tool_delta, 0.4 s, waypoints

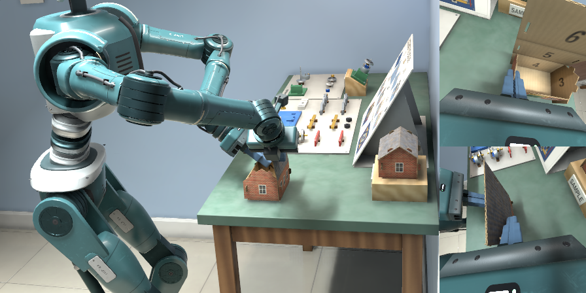R 93 566 1415, 20 71 68, 96 -1 -28, 0. L 61 619 1520, 73 65 -23, -28 -2 -96, 2. Base. Camera 1476, -3 35 94, 100 10 0

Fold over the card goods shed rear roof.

R492479507500500500500 L499499502501500500498
